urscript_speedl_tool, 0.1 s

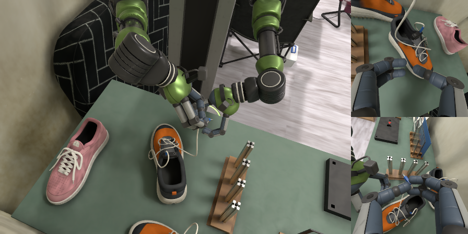R 93 502 321, 61 65 -44, -31 -32 -90, 0, tips 0 -5 127, 12 7 130, -12 1 128. L 103 636 383, -56 70 -44, -77 -24 59, 12, tips 0 15 129, 12 -14 130, -12 -14 131. Base. Camera 790, 4 83 56, 100 -4 0

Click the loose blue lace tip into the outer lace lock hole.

speedl(in_tool([-0.058, -0.011, 0.013, 0.08, 0.30, -1.59]), a=5) # right
rq_move(255) # right
set_thumb([0.000, 0.000, 0.000]) # right
set_index([0.000, 0.000, 0.000]) # right
set_middle([0.000, 0.000, 0.000]) # right
speedl(in_tool([0.002, -0.002, 0.004, 0.00, 0.00, 0.00]), a=5) # left
rq_move(231) # left
set_thumb([0.000, 0.000, 0.000]) # left
set_index([0.000, 0.000, 0.000]) # left
set_middle([0.000, 0.000, 0.000]) # left
set_base([0.000, 0.000, 0.00])
